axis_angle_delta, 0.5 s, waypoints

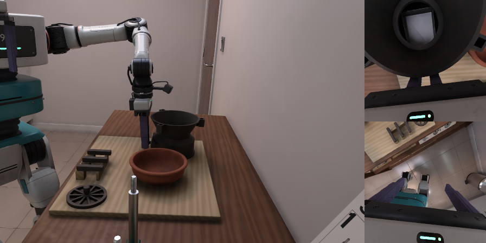R 283 -114 298, 0 0 -100, 0 -100 0, 128. L 495 261 41, 5 4 -100, 59 -81 0, 18. Base. Camera 1084 -424 436, -51 79 -32, 83 56 7

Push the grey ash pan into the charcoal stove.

right position: 0.0 0.0 0.0
left position: 0.1 0.1 0.0; rotation: 0.29 -0.89 -0.35 0.4; gripper: 3.8
base: -0.1 0.0 0.0
